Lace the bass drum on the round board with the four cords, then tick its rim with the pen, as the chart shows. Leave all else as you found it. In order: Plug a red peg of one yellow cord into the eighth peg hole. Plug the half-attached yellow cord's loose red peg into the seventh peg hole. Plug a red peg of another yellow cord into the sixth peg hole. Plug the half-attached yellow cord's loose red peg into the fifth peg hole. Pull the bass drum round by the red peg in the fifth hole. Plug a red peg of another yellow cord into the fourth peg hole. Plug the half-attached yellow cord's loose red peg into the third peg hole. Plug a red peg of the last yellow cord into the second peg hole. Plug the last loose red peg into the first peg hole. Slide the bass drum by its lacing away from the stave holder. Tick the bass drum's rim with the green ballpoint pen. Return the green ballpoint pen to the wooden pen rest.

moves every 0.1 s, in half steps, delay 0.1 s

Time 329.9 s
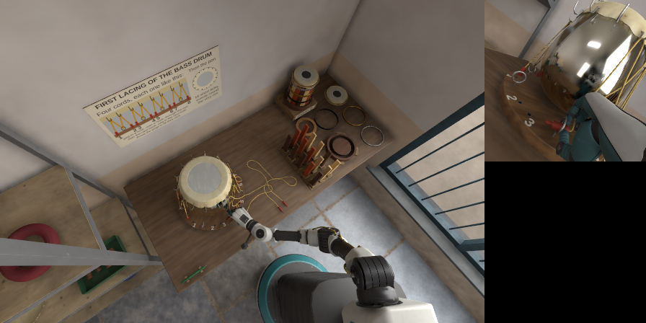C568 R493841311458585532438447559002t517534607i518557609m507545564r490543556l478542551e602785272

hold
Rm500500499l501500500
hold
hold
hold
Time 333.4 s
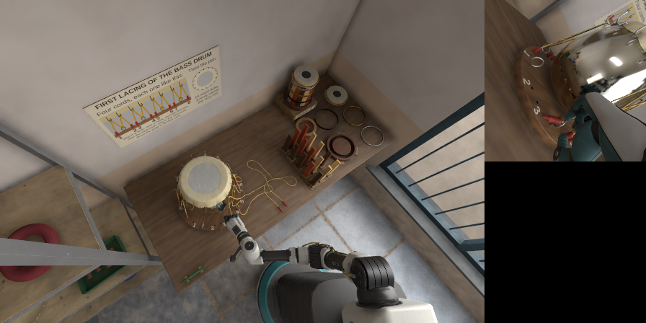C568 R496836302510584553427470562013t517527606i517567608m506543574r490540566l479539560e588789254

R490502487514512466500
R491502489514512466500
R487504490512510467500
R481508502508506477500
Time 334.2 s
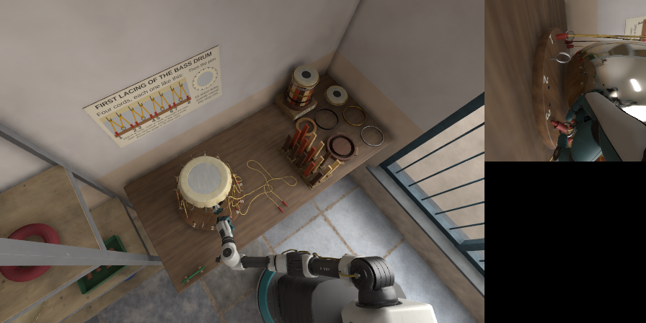C568 R489840304539570559427485566013t517527606i517567608m506543574r490540566l479539560e563780249

hold
hold
hold
hold
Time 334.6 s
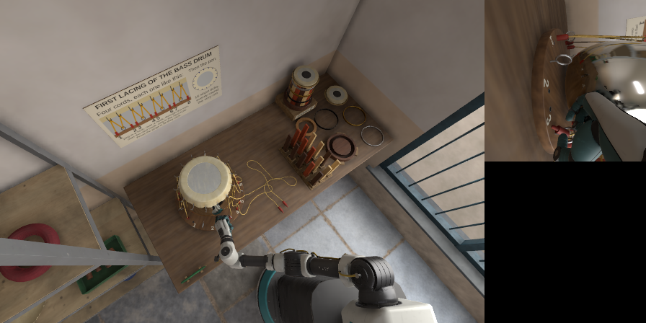C568 R488840304539570559427485566013t517527606i517567608m506543574r490540566l479539560e562780249

hold
hold
hold
R504496498
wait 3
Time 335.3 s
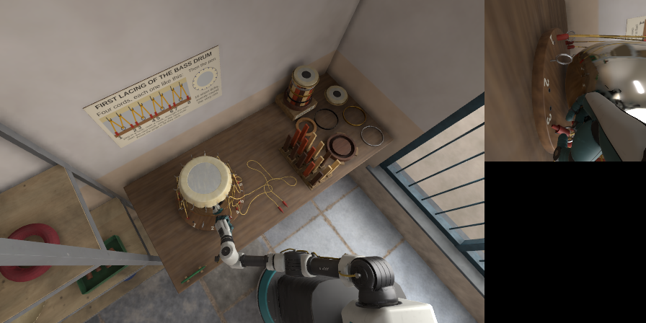C568 R489840304539570559427485566013t517527606i517567608m506543574r490540566l479539560e562780249

R503496501
R504498505501500497500
R506500508
R506500508
R508502508502500499500
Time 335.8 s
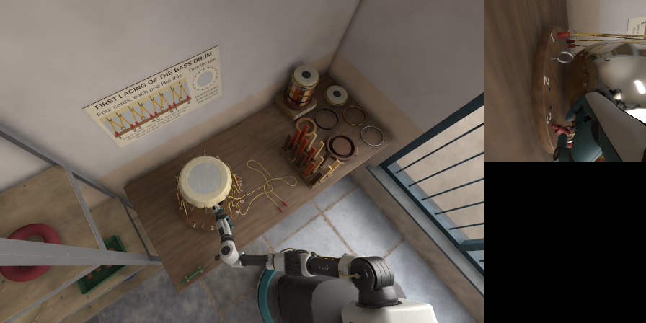C568 R489841306540570560426486566013t517527606i517567608m506543574r490540566l479539560e562780250

R508502508
R508502508
R508502508
R509504505499500498500
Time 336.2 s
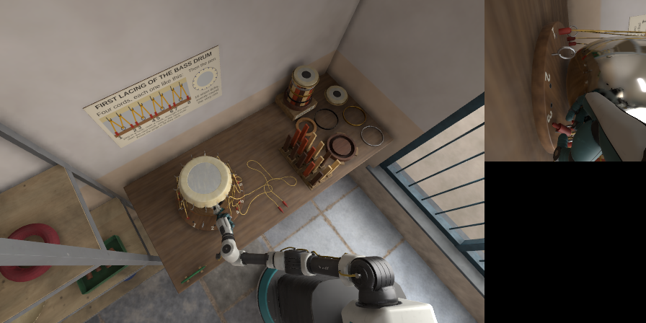C568 R491842308540569560426485566013t517527606i517567608m506543574r490540566l479539560e562780251

R506504504
R504502505
R503500503
hold
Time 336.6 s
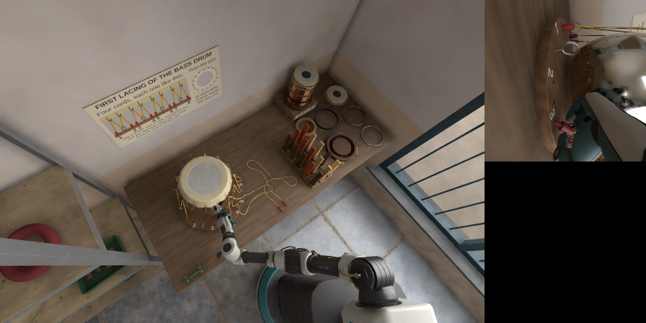C568 R491843309541569560426486566013t517527606i517567608m506543574r490540566l479539560e562780251

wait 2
Rt500505500i500495500
hold
Ri501495500
Ri501495500
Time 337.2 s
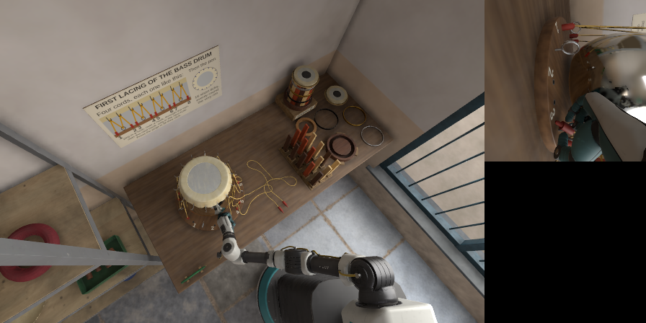C568 R491843309541569560426486566007t517531606i518563608m506543574r490540566l479539560e562780251

Rt500501500i501495500
Rt500497500i500495500
Rt500498500i500499500
Rt500503498i500497498m500500499r500500499l500500499
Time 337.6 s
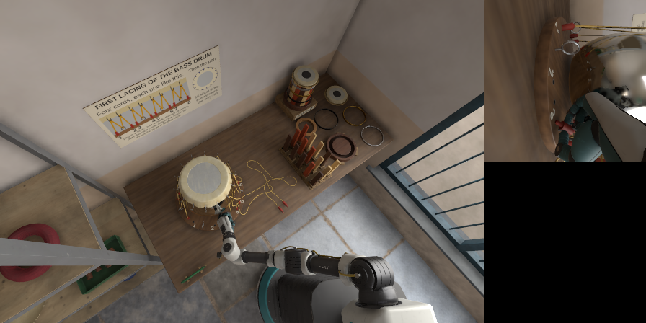C568 R491843309541569560426486566005t517531606i518558608m506543574r490540566l479539560e562780251

Rt501507497i501495496m500500497r500500497l500500497
Rt501510496i502491495
Rm500500497r500500497
Rm500500497r500500497l501501498
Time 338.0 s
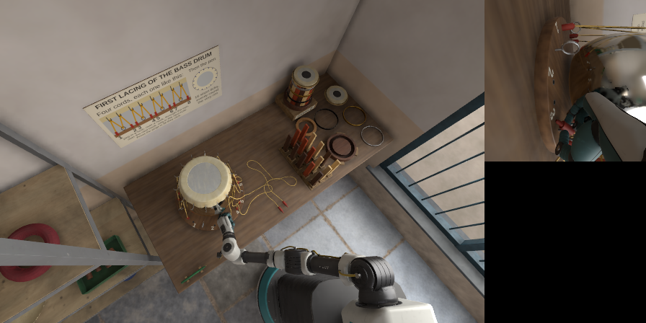C568 R491843309541569560426486566002t518534605i519557607m506543572r490540563l479539557e562780251

Rt501508497m500500497l501501498
Rm500500497r500500497l501501498
Ri501491496m500500497r500500497l500500498
hold
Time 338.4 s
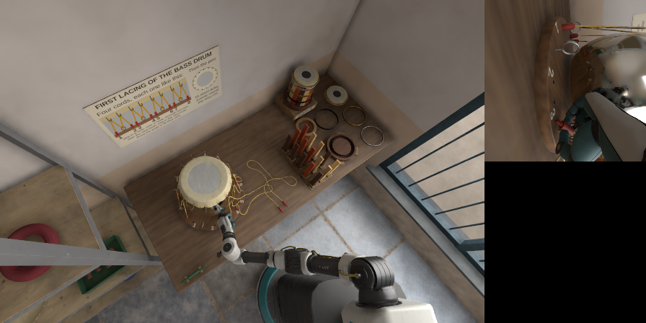C568 R491843309541569560426486566002t518534606i519558607m506544568r490540560l479540554e562780251

Rm500500497r500501497l500500498
hold
R501496497501500502500m500500497l500501498
R500494496498500505500
R497494493496500511500m500501498r499501499
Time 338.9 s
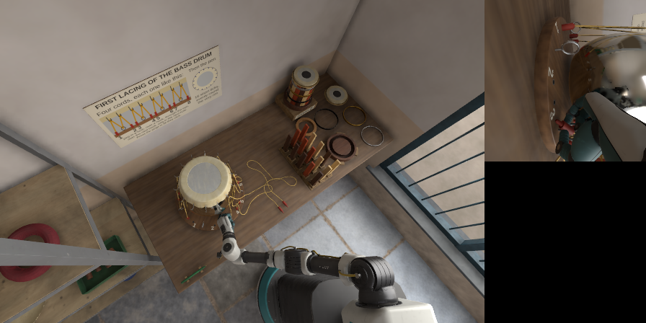C568 R491843309540569560426486566002t518534606i519557608m506544564r490541557l479541552e563780251

R494494492492500517500
R494494492491500519500
R495492489491500519500
R493492490491500519500
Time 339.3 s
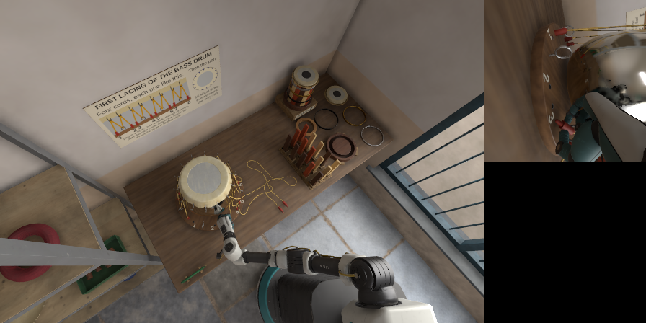C568 R490843307532577556428481567002t518534606i519557608m506545563r490542556l478541551e567782252

R493494488489500520500
R492490486489500524500
R490486482486498528500
R489480481487496530500
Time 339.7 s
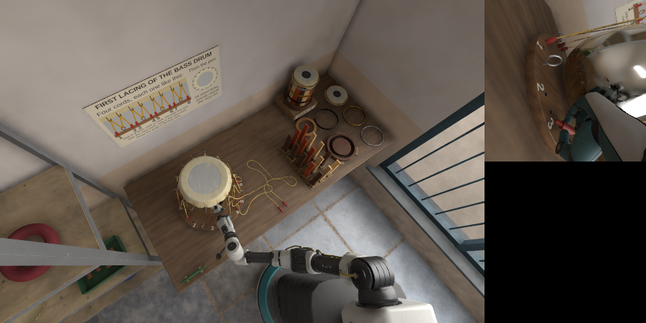C568 R487842304519585549431476569002t518534606i519557608m506545563r490542556l478541551e572784252

R489476481486496532500
R494474481484498533500
R497470482481500532500
R499472483484500529500
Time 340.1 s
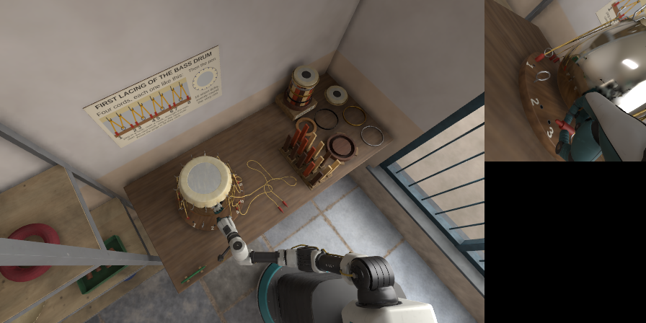C568 R484838300498592540436469570002t518534606i519557608m506545563r490542556l478541551e581787254

R500476485487500521500
R500484489492498512500
hold
R501496497501500502500
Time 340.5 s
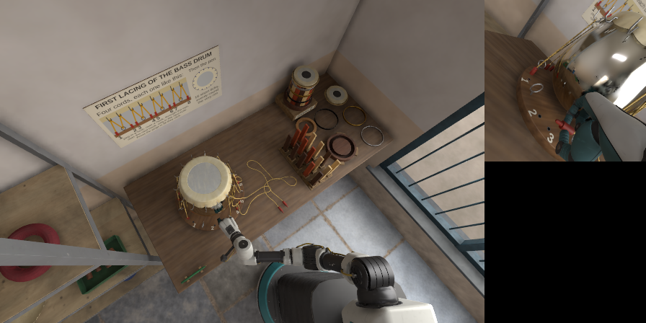C568 R484835298486594532440466573002t518534606i519557608m506545563r490542556l478541551e585788255

R502498499
hold
hold
hold
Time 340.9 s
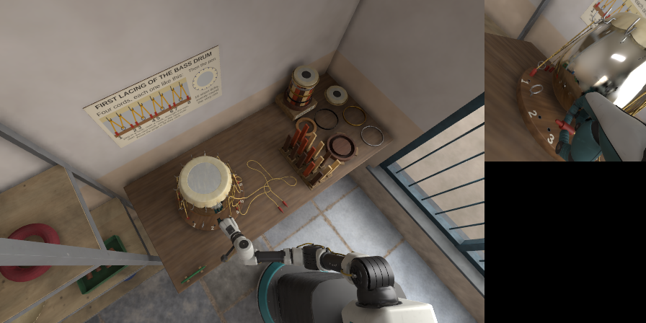C568 R484835298486594532440466573002t518534606i519557608m506545563r490542556l478541551e585788255

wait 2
R506480498497504503500
R512458497497508508500
R518432497495512513500
R523414497494516516500
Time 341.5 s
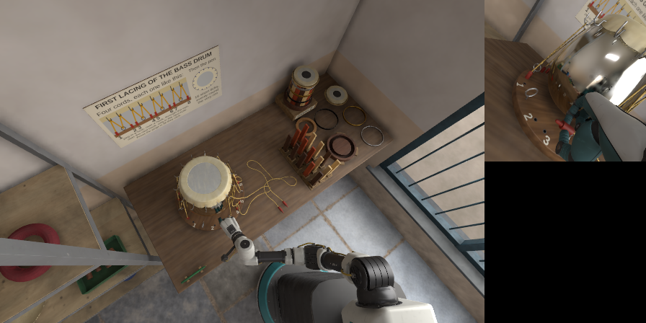C568 R486828297483594531446465576002t518534606i519557608m506545563r490542556l478541551e588788256

R521404498495518518500
R516404497496516515500
R513402499496514515500
R509400500495514513500
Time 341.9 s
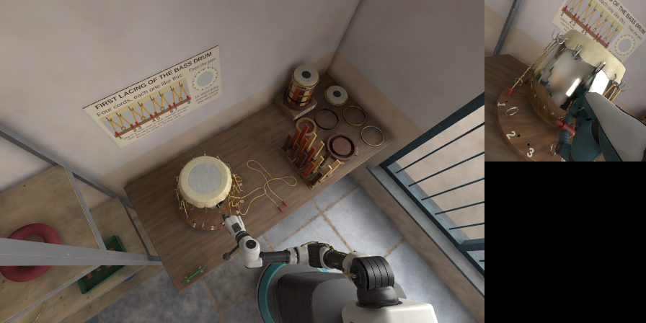C568 R489809297475592529459462583002t518534606i519557608m506545563r490542556l478541551e590788258

R506400499495514513500
R504400500497514512500
R503394501496512511500
R500388504497510508500
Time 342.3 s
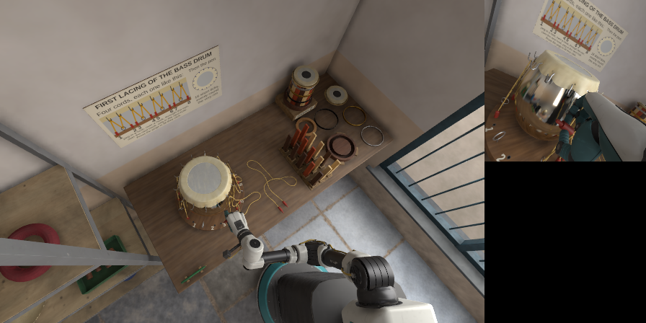C568 R490789298469591528470462588002t518534606i519557608m506545563r490542556l478541551e585787260

R496386506497508508500
R492398512499506507500
R483428527500506504500
R473464544499504503500
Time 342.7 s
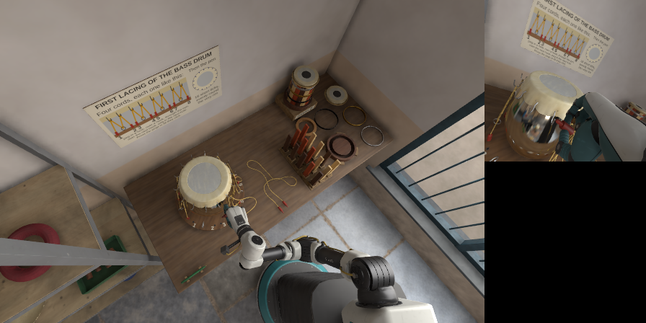C568 R488769301466590529476463590002t518534606i519557608m506545563r490542556l478541551e575782265

R466490556
R463502562
R462504558
R464500548
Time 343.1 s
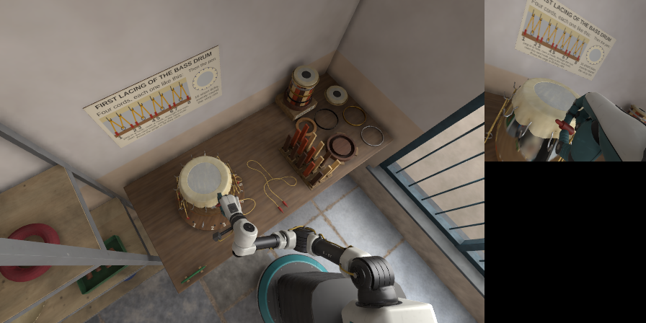C568 R480769313466590528477463590002t518534606i519557608m506545563r490542556l478541551e571777275

R462498527
R460498504
R463500481
R472502464
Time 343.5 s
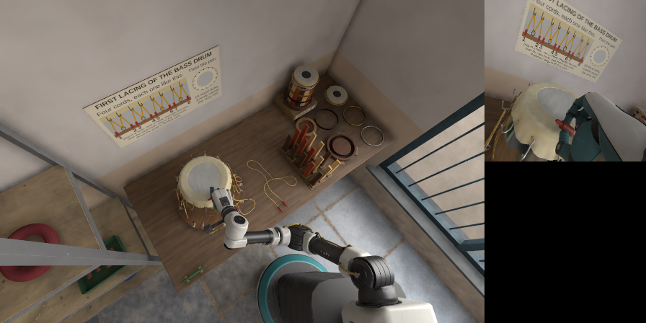C568 R472770316466590528477463590002t518534606i519557608m506545563r490542556l478541551e564774272

R489504448
R503510437
R515520435t500507497i501490494r500501499
R516530436
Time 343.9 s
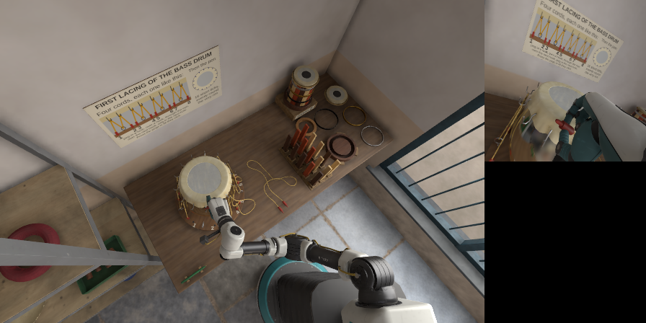C568 R471772305466590528477463590002t518534606i518557608m506545563r490542556l478541551e563778262

R517540443502498499500
R515546450501494497500
R510540463502486490500
R505528476502478484500
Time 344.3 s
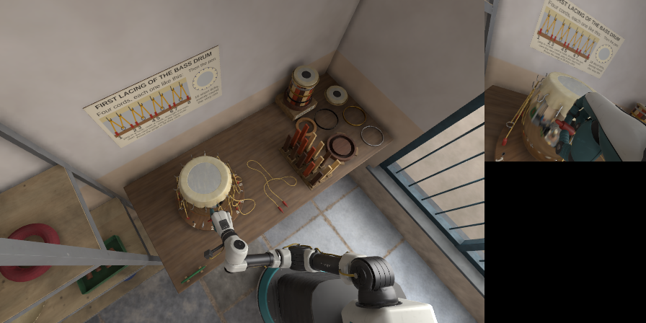C568 R474781295467590528472463588002t518534606i518557608m506545563r490543556l478541551e568783253

R502520484504472479500
R502514488504472479500
R501506493503480488500
hold
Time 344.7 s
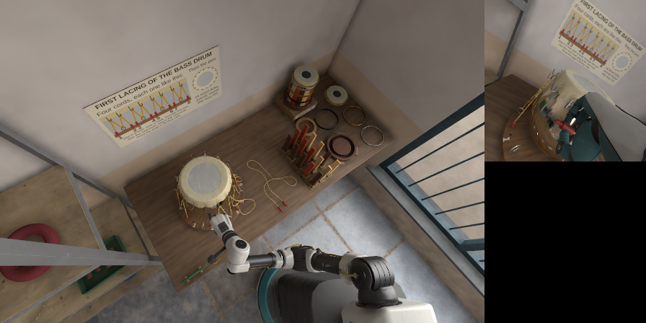C568 R474785292475593525453465581002t518534606i518557608m506545563r490543556l478541551e570783254

hold
hold
R501502493502488490500
R500510489503476481500
